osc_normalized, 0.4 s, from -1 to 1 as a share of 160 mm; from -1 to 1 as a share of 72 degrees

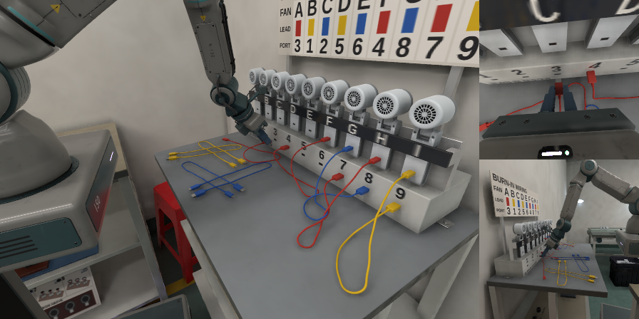R 612 215 851, 57 10 -81, 16 -99 0, 15. Camera 310 -468 1173, 26 85 -46, 94 -32 -7

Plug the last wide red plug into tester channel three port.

[0.098, 0.018, -0.012, 0.000, 0.000, 0.000, 1.00]
